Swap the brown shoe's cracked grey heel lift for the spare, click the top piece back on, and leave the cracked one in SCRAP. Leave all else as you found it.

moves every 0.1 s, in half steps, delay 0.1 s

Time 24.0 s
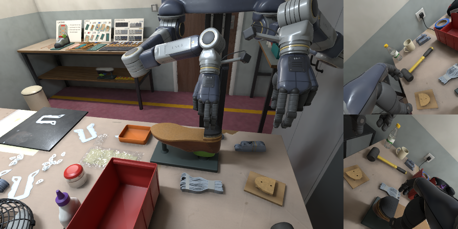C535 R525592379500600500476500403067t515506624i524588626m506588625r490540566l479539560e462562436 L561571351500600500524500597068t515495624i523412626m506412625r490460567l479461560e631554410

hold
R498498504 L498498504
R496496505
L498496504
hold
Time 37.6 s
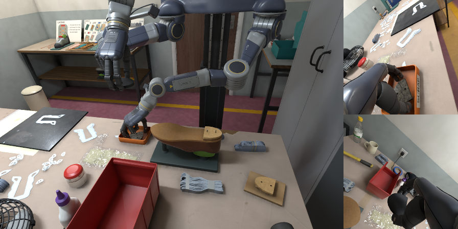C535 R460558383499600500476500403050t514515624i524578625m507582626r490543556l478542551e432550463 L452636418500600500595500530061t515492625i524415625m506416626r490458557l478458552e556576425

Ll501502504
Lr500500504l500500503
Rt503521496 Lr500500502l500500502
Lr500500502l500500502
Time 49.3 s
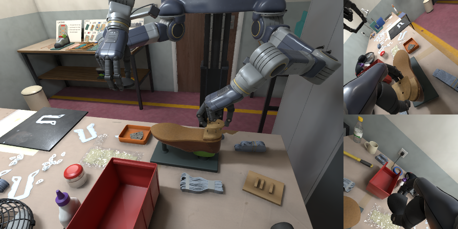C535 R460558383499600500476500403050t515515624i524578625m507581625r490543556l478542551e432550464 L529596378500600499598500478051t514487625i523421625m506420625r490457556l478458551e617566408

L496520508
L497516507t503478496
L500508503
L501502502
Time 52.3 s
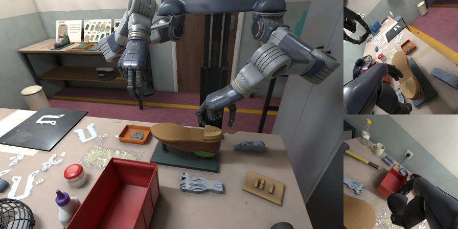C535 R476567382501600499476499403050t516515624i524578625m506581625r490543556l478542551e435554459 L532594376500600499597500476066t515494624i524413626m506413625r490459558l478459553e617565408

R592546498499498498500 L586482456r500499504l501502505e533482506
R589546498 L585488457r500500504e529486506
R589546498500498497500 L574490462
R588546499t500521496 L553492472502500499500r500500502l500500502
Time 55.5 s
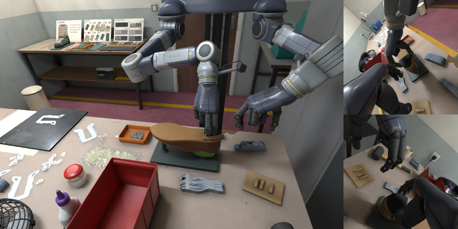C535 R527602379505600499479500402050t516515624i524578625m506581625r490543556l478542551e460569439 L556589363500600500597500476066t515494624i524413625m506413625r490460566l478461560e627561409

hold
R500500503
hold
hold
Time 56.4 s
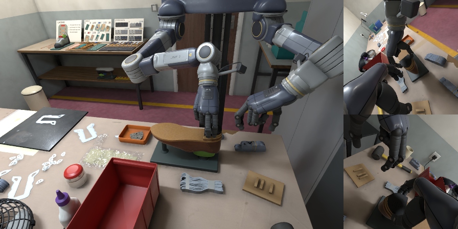C535 R527602379505600499479499402054t514514624i524581625m506584625r490543556l478542551e460569439 L556589363500600500597500476066t515494624i524413625m506413625r490460566l478461560e627561409

Rt500494500i500504500m500504500r500500501l500500501
Rt500495500i500504500m500503500r500499502l501498503
Rt501497500i500502500m500499500r500498506l501497504
R498496501m500497500r500499504l500499503
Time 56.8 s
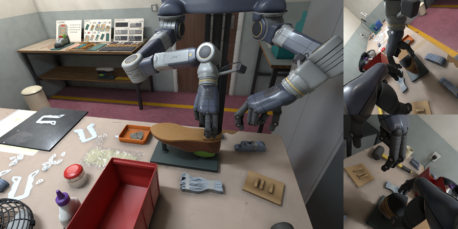C535 R527602379505600499479499402063t514509624i524585625m506588625r490542558l478541553e460569439 L556589363500600500597500476066t515494624i524413625m506413625r490460566l478461560e627561409

R500492503l500499502
R500486503t500507500i500494500m500495500r500499505l501499505
R500480503t500513500i500488500m500488500
R500480503501500502500i500488500m500488500
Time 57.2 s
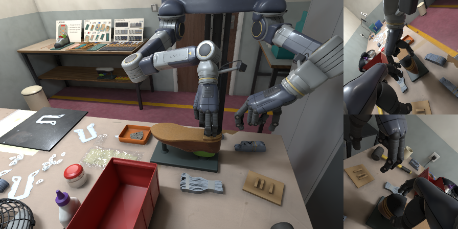C535 R527600379505600498479499402050t515514624i524579626m506580625r490540565l479539559e460568439 L556589363500600500597500476066t515494624i524413625m506413625r490460566l478461560e627561409

R501488502501502504500i500496500
R501494502501502504500t500507499i499496499m500497499r500500499l500500499
R498498501502502506500t500502500i500496500m500496500r500500501l500501500
R498500501502504506500t500502500m500497500r500500501
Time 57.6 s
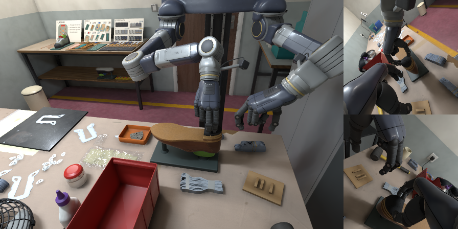C535 R527598379501600500478500403033t515524624i523571625m506571625r490540566l479539559e462566437 L556589363500600500597500476066t515494624i524413625m506413625r490460566l478461560e627561409

R500502503t501513497i499494499m500493498r500500499l500500499
R500502503500500500500t500499500i500499500m500499500r500500499l500499500
Rt500498501i500501500m500501501
R498502504r500500501l500500501
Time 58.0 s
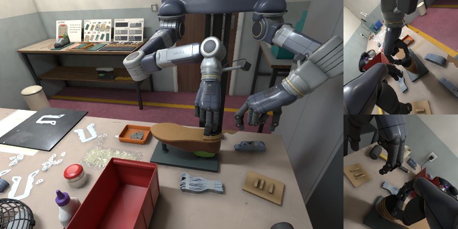C535 R527599379500600500477500403027t515526624i523568625m506568625r490540565l479539559e463566437 L556589363500600500597500476066t515494624i524413625m506413625r490460566l478461560e627561409

R498508504
R500514503
R500516503
R500524503e500506503
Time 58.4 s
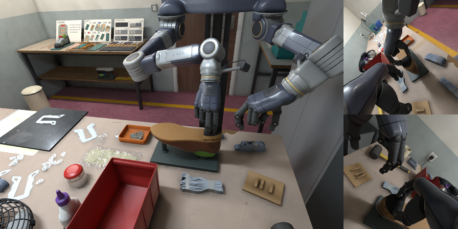C535 R526600379500600499477499403030t515524624i524569625m506569625r490540566l478539560e463567437 L556589363500600500597500476066t515494624i524413625m506413625r490460566l478461560e627561409

R500528503e498508504
R500530503e500510503
Rm501501500
R500532503
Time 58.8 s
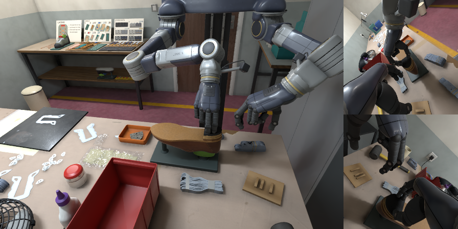C535 R526600379500600499477499403030t515524624i523569625m506569625r490540566l478539560e462567437 L556589363500600500597500476066t515494624i524413625m506413625r490460566l478461560e626561409

hold
Ri501501501
R500528503t501505499i500499500m500498500r500500499l501500499
R500516503t501512498i500496499m499495499r500500497l501500497
R502498503r500500498l501500498
R502470503t501503499i500502500m500504500
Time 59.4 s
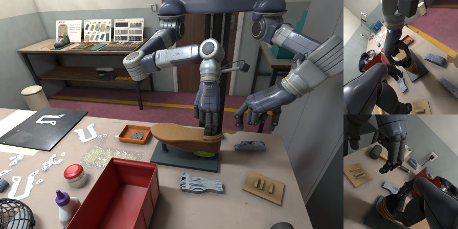C535 R527600379500600500477500403026t515526624i524568625m506566624r490540564l479539558e463567437 L556589363500600500597500476066t515494624i524413625m506413625r490460566l478461560e626561409

R496442508t500483502i500516502m500517502r500500501l500500501
R476430525t499473502i500521501m500522501r500500502l500500502e478464503
R458436537
R449450539
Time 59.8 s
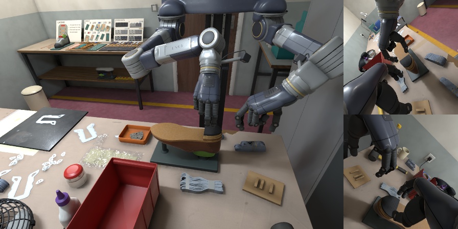C535 R525590381500600500477500403049t515516625i524581626m506580626r490540565l479539559e461562436 L556589362500600500597500476066t515494624i524413625m506413625r490460566l478461560e627561409

R453464534
R466476524
R478486518
R490492510
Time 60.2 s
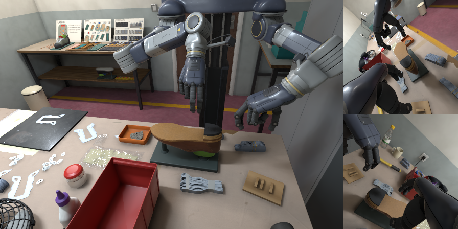C535 R515582388500600500477500403067t515506625i524588625m506588625r490540566l479539560e453559441 L555589363500600500597500476066t515494624i524413625m506413625r490460566l478461560e627561409

hold
hold
hold
hold
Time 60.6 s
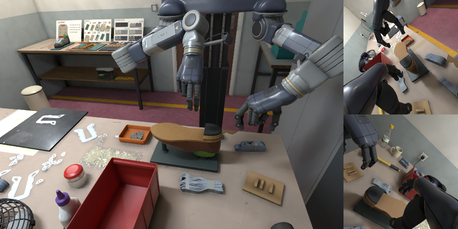C535 R514581389500600500477500403067t515506625i524588625m506588625r490540566l479539560e452559442 L556589363500600500597500476066t515494624i524413625m506413625r490460566l478461560e627561409

hold
R501500502
hold
hold
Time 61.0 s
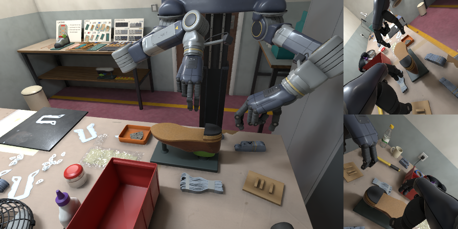C535 R514581388500600500477500403067t515506625i524588625m506588625r490540566l479539560e452559442 L556589363500600500597500476066t515494624i524413625m506413625r490460566l478461560e627561409

R500500503
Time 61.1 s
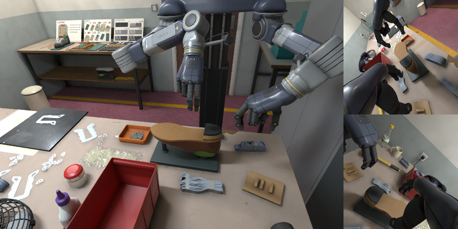C535 R514581388500600500477500403067t515506625i524588625m506588625r490540566l479539560e452559442 L556589363500600500597500476066t515494624i524413625m506413625r490460566l478461560e627561409

done
